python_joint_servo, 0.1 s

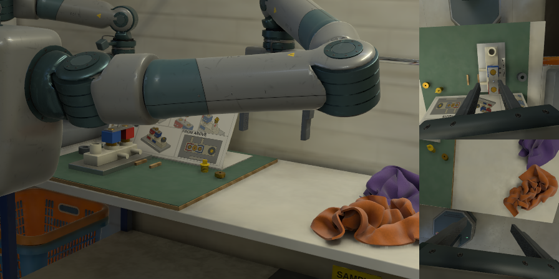R joints 116 78 -91 124 -72 107 -131, 416 -434 220, 0 0 -100, 0 -100 0, 128. L joints 110 27 -106 94 -72 82 69, 624 118 152, 0 0 -100, -10 100 0, 51. Torso joints 546. Base. Camera -775 -967 495, 84 49 -23, 51 -86 4
right.servo_j([2.016, 1.363, -1.583, 2.165, -1.250, 1.865, -2.290])
right.gripper.move(0.128)
left.servo_j([1.924, 0.471, -1.858, 1.648, -1.262, 1.428, 1.208])
left.gripper.move(0.051)
torso.move(0.546)
base.move(0.000, 0.000, 0.000)

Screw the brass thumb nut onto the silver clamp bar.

right.servo_j([2.015, 1.363, -1.583, 2.164, -1.251, 1.864, -2.292])
left.servo_j([1.918, 0.334, -1.869, 1.560, -1.234, 1.401, 1.538])
